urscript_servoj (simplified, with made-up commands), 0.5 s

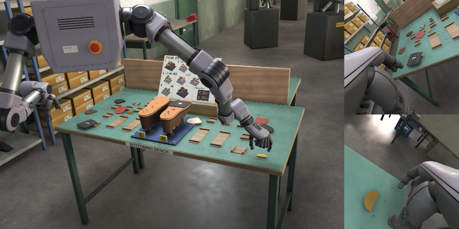R joints -42 47 75 16 -58 135, 39 -706 59, 0 -1 -100, -54 -84 1, 38, tips 15 10 124, 24 83 126, 5 44 74, -11 40 66, -27 37 60. L joints -38 15 135 10 -50 0, 306 289 220, 16 0 -99, -97 18 -16, 96, tips 15 10 124, 25 -100 126, 5 -104 126, -11 -40 66, -27 -37 59. Torso joints 663. Base. Camera -1262 -279 837, 92 -2 -40, -5 -100 -7
right: servoj([-0.7394, 0.8121, 1.3005, 0.2748, -1.0139, 2.3642])
right: rq_move(153)
right: set_thumb([0.015, 0.010, 0.124])
right: set_index([0.024, 0.083, 0.126])
right: set_middle([0.005, 0.044, 0.074])
right: set_ring([-0.011, 0.040, 0.066])
right: set_little([-0.027, 0.037, 0.060])
left: servoj([-0.6664, 0.2614, 2.3560, 0.1739, -0.8653, 0.0024])
left: rq_move(0)
left: set_thumb([0.015, 0.010, 0.124])
left: set_index([0.025, -0.100, 0.126])
left: set_middle([0.005, -0.104, 0.126])
left: set_ring([-0.011, -0.040, 0.066])
left: set_little([-0.027, -0.037, 0.059])
set_torso([0.663])
set_base([0.000, 0.000, 0.0000])

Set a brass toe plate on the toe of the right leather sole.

right: servoj([-0.4405, 0.6954, 0.9681, 0.1945, -0.9396, 2.1773])
right: rq_move(154)
right: set_ring([-0.012, 0.040, 0.066])
left: set_index([0.025, -0.104, 0.125])
left: set_little([-0.027, -0.037, 0.060])
